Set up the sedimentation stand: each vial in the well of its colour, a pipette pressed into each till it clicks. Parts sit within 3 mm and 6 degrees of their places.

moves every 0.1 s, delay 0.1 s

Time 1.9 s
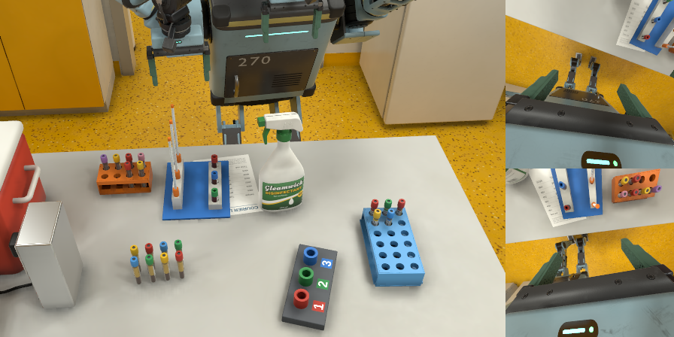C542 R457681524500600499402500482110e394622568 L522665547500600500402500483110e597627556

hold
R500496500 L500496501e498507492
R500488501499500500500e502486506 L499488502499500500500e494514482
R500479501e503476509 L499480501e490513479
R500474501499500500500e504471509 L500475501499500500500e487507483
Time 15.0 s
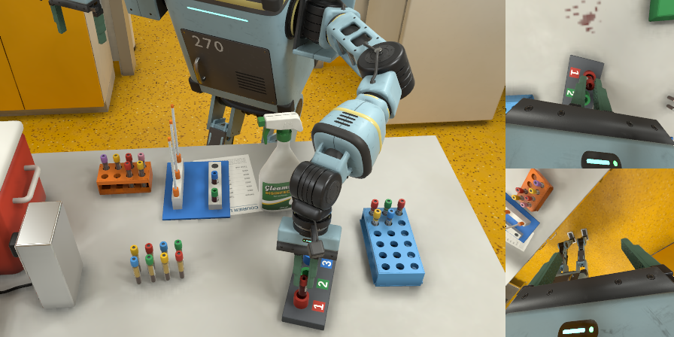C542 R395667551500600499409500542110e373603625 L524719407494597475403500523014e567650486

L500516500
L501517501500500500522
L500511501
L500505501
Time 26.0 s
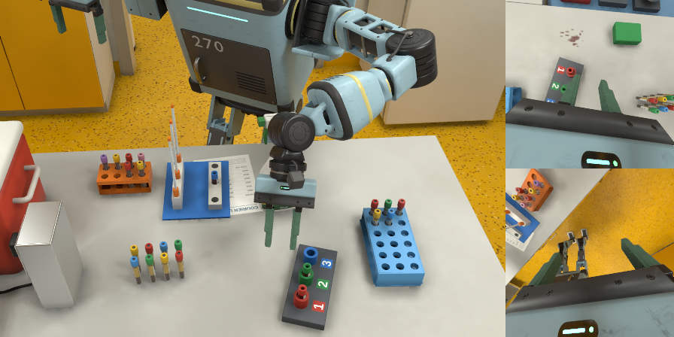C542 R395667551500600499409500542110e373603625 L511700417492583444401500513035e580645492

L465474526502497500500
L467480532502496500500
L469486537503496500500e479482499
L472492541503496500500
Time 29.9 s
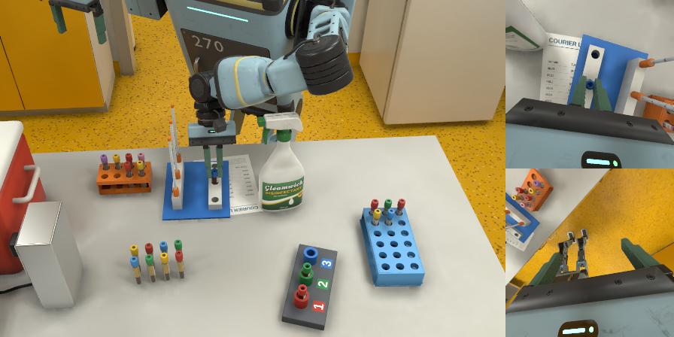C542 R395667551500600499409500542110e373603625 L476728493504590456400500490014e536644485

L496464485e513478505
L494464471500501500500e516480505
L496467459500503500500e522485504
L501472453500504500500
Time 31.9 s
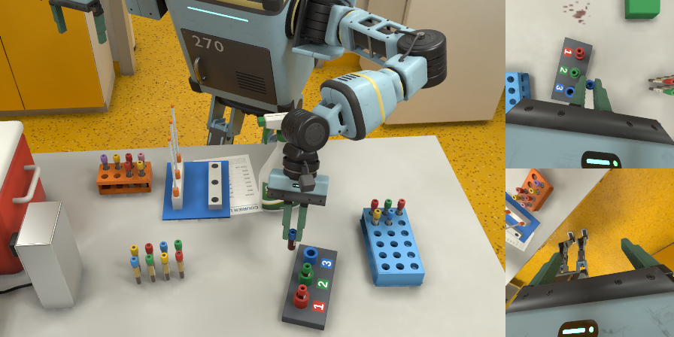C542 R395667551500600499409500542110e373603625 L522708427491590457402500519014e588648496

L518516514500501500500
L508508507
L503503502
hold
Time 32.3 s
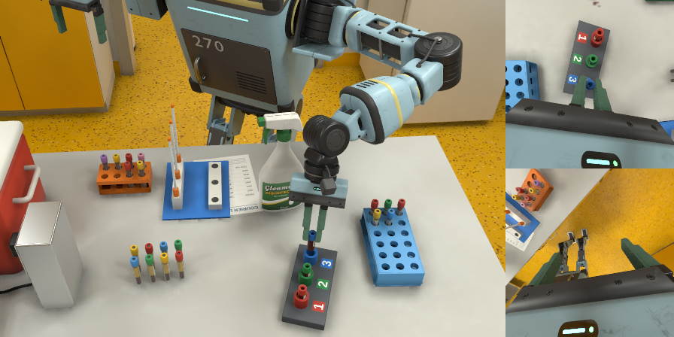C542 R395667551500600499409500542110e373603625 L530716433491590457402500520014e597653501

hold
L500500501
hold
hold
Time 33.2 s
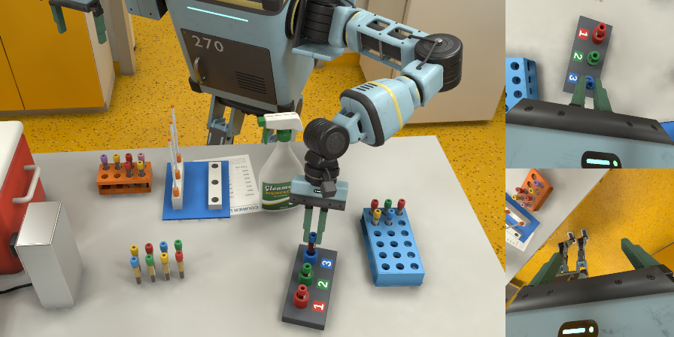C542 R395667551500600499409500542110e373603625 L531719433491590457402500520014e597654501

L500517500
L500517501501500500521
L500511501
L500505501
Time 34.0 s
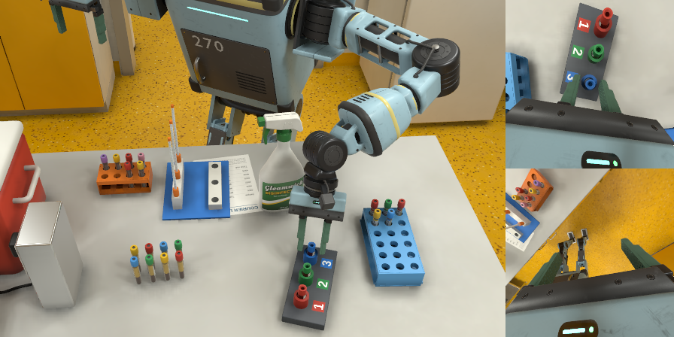C542 R395667551500600499409500542110e373603625 L531726434491590457402500520035e596656500

hold
hold
L500496500500500500495
L500491500e499494500
L500486500
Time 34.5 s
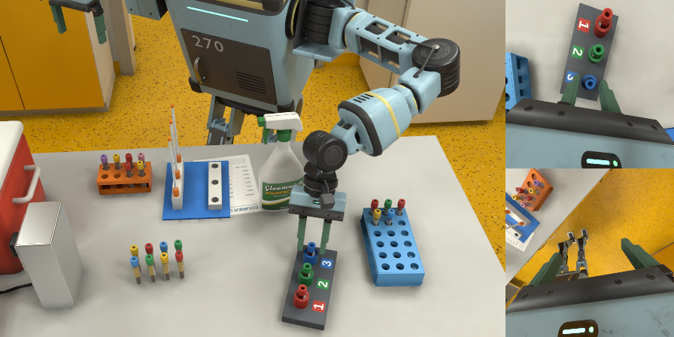C542 R395667551500600499409500542110e373603625 L531726434491590457402500520031e596656500

L498482498
L493479490500499500500
L485479482501497500500
L474477486503495500500
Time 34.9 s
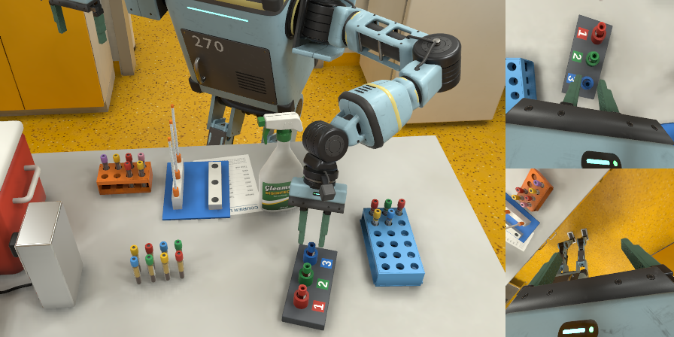C542 R395667551500600499409500542110e373603625 L530718432491590457402500520030e595653500

L464473494503494500500
L460473504504493500500
L458474512504493500500e466480488
L459477517505492500500e466481490
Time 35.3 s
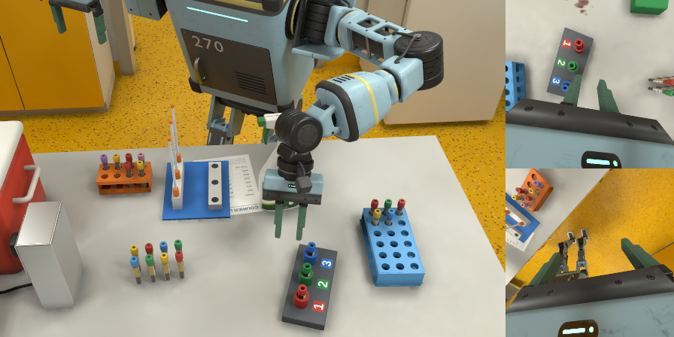C542 R395667551499600499409500542110e373603625 L516707429494592461401499511030e582647493

L459478519505492500500e467484492
L460480521505492500500e465485493
L460479523504492500500e467484496
L460482526504492500500e465486497
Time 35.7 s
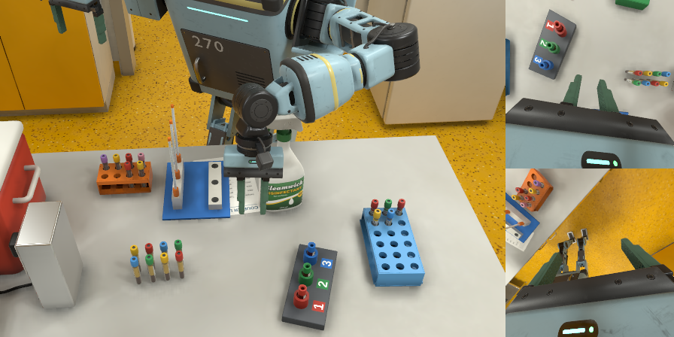C542 R395667551499600499409500542110e373603625 L498697437498595468400498499030e567639489

L461483527505492500500e465486499
L461482528505492501500
L463487529505492500500
L462485530504492501500
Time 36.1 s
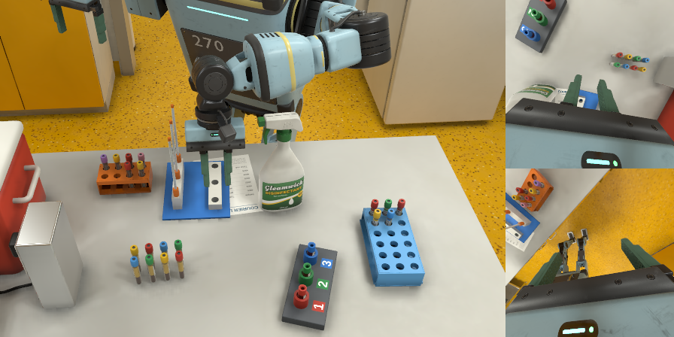C542 R395667551500600499409500542110e373603625 L480690449502597475401498487030e552633488

L463487532505492501500
L464489534505493500500
L466492535504493500500e468491507
L472497535504494500500e475492507
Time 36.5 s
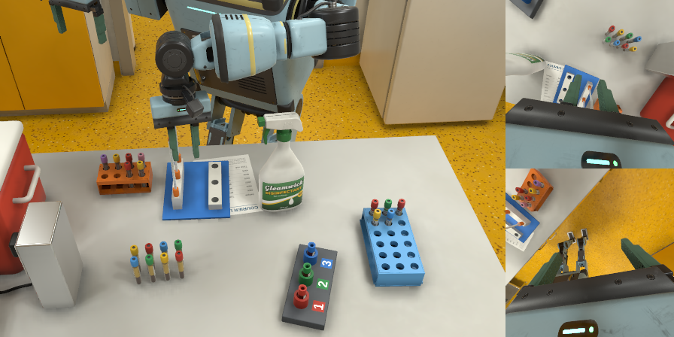C542 R395667551499600499409500542110e373603625 L464684463504598482403499475030e537630489

L481502531503495500500
L491505521502497501500
L498505511
L501503503
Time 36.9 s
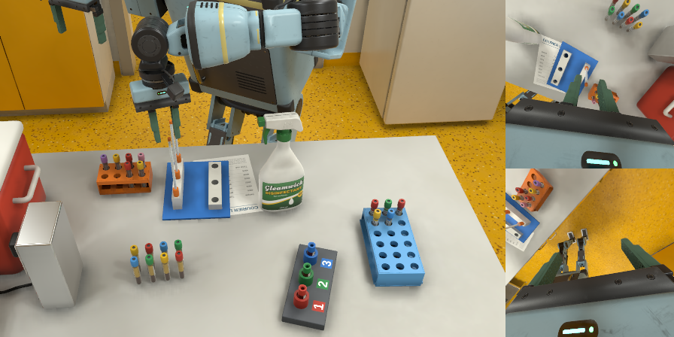C542 R395667551500600499409500542110e373603625 L455684475505599487405500468030e529628492

L501501501500500500500
L500501500
hold
hold
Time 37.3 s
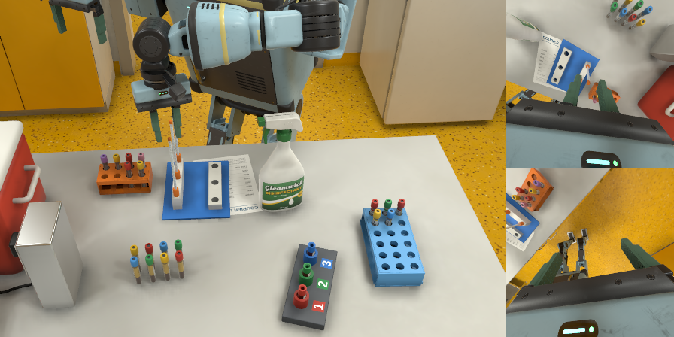C542 R395667551500600499409500542110e373603625 L455685476504599487405500467030e529628492

L500500500
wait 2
L500507500
L501514501
L501520501
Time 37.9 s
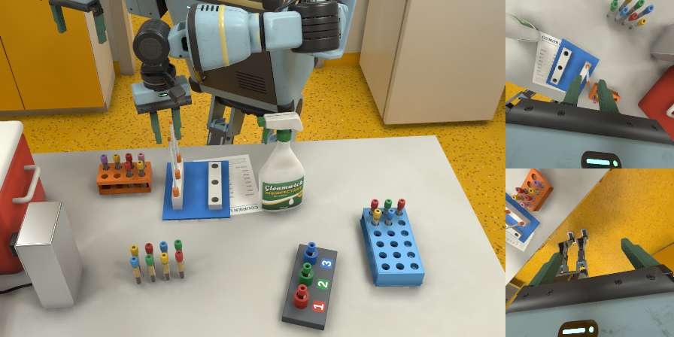C542 R395667551500600499409500542110e373603625 L455687477504599487405500468030e529628491

L501521500
L501517500
L500511501500500500470
L500506501
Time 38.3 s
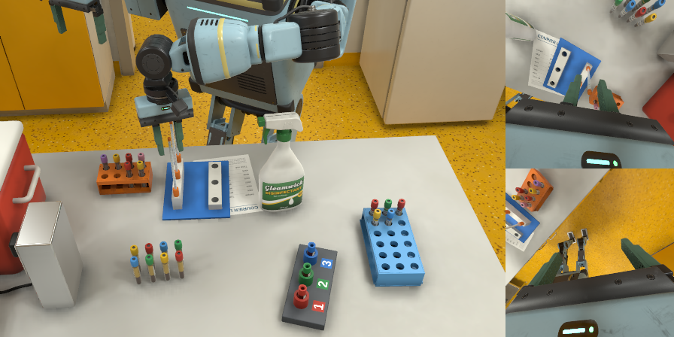C542 R395667551500600499409500542110e373603625 L455695477504599487405500467030e529632490

L500503500
hold
hold
hold
hold
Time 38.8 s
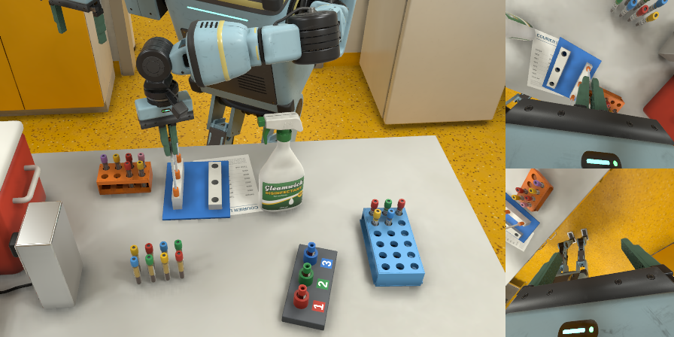C542 R395667551500600499409500542110e373603625 L455696477504599487405500467005e529633489

L500494500
L500485500
L500475500
L502469498500501500500e502485505
L512472487500502500500e511487504
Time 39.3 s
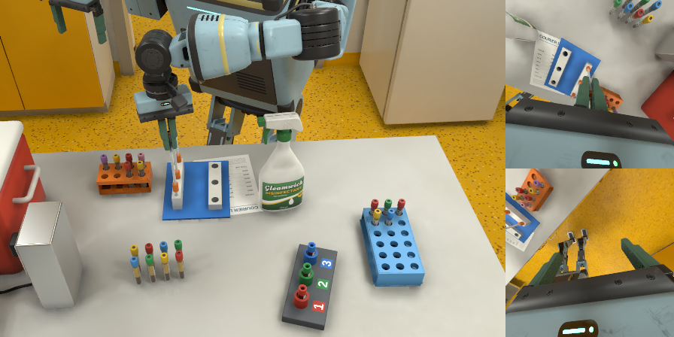C542 R395667551500600499409500542110e373603625 L455690477504599487405500467005e530630490

L524479474500503500500
L533486466500504500500
L536489463500504500500
L536493464500504499500
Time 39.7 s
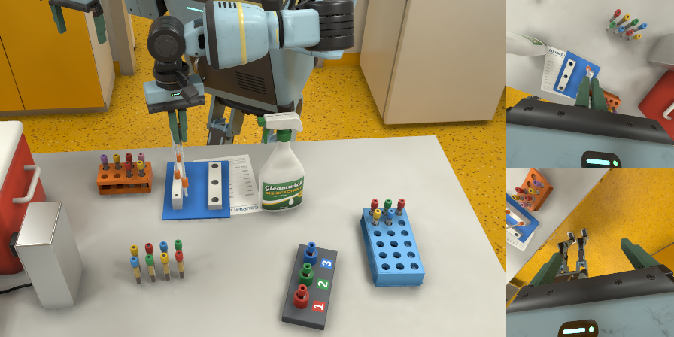C542 R395667551500600499409500542110e373603625 L464680467503599487404499472005e538627490

L535494464500504499500
L535495463500505500500
L535495463500505500500e520504499
L536496463500504499500e516503500
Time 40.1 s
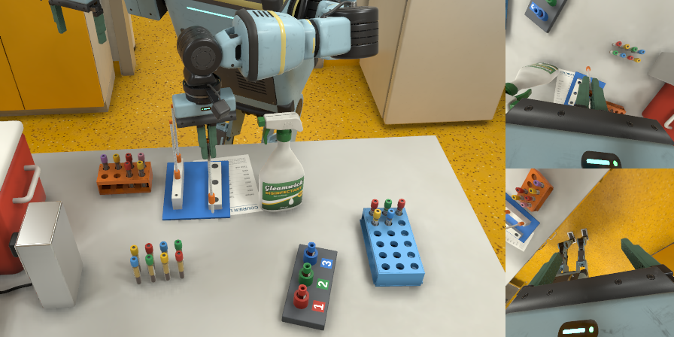C542 R395667551500600499409500542110e373603625 L480677451503599487402500478005e549630489

L536496463500504499500e514504500
L536498463500504500500e513506499
L535496463499504500500
L536498463499505500500
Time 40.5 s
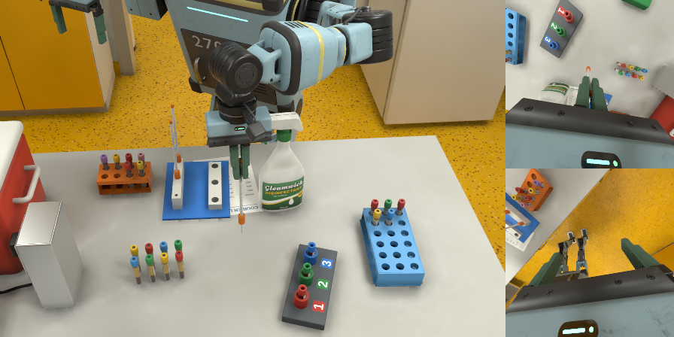C542 R395667551500600499409500542110e373603625 L496675435502599487401500485005e556632489

L536499463500505500500
L536499463500504499500
L534500463499504499500
L531501466499504500500
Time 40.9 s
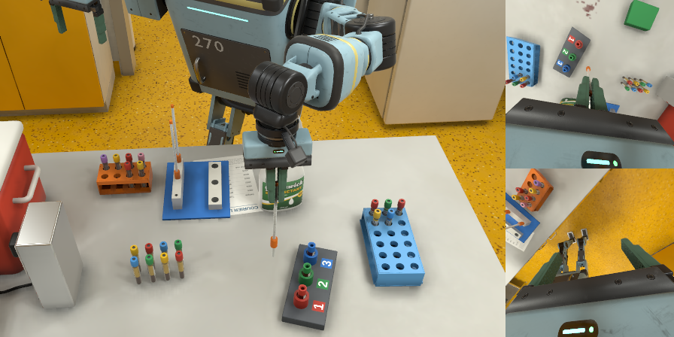C542 R395667551500600499409500542110e373603625 L512675419501599487400500491005e556635488

L526502472499504500500
L516503482
L508503491
L502501497
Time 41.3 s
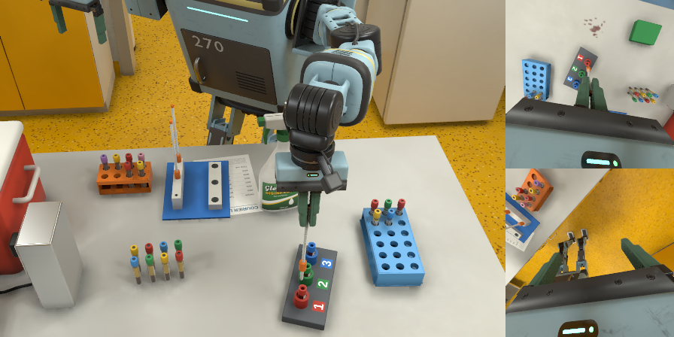C542 R395667551499600499409500542110e373603625 L524676408500599486400500497005e550639486

L500501499
hold
hold
hold
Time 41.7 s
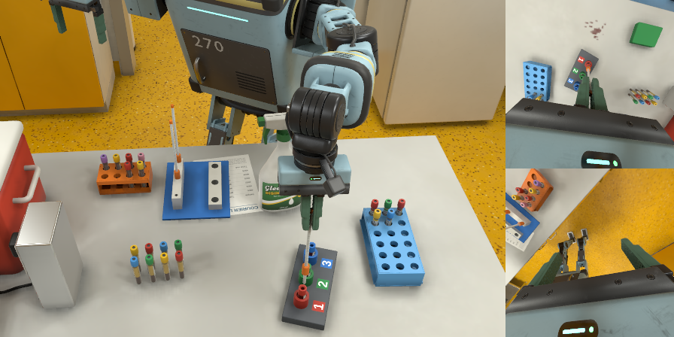C542 R395667551500600499409500542110e373603625 L525676407500599486400500497005e549639486

L499502502
L498505503
L499506502
L500507500501501500500
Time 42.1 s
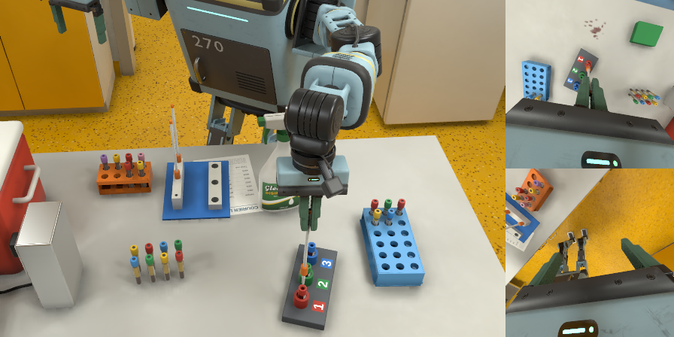C542 R395667551500600499409500542110e373603625 L524678407501599486400500497005e550640486

L500511500
L499516500500500500500
L500520500
L501523500
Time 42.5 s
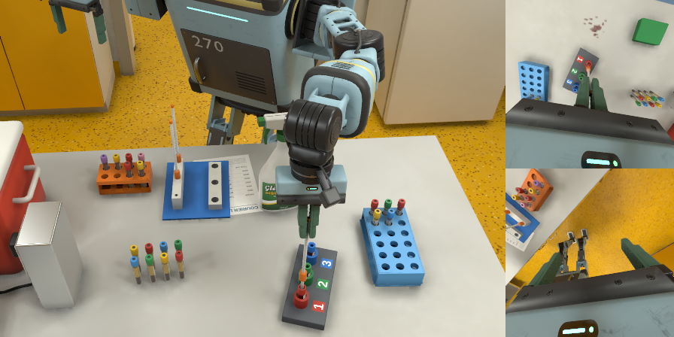C542 R395667551500600499409500542110e373603625 L524683407501599486400500497005e552642485

L501523500
L500520500
L500515501
L500515500
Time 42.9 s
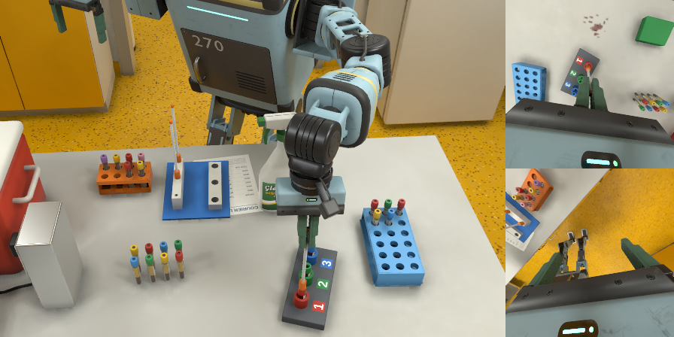C542 R395667552500600499409500542110e373603625 L524689408500599485400500497005e556644485

L501516498
L501514498
L501506499
L501497499
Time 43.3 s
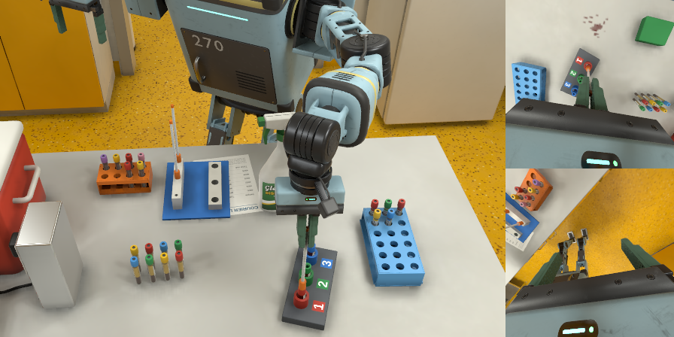C542 R395667552500600499409500542110e373603625 L524689408501599485400500497005e556645485

L501492499
L500490500
L499492501
hold
